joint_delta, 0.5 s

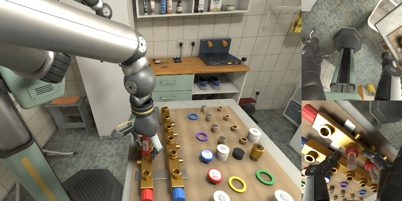R joints 47 135 -63 136 -65 15 14, 184 -531 100, 1 0 -100, 3 100 0, 43, tips 0 -31 145, 23 100 131, 0 30 146, -23 97 134. L joints 136 5 -106 106 -65 41 -77, 408 -47 239, 0 0 -100, 0 -100 0, 126, tips 0 76 145, 23 -74 147, 0 -74 147, -23 -74 147. Torso joints 738. Base. Camera -35 -788 482, 60 61 -52, 70 -72 -4

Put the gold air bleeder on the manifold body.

R506513531501478530499501t500499500i500504497m500500500r500503497 B500500500
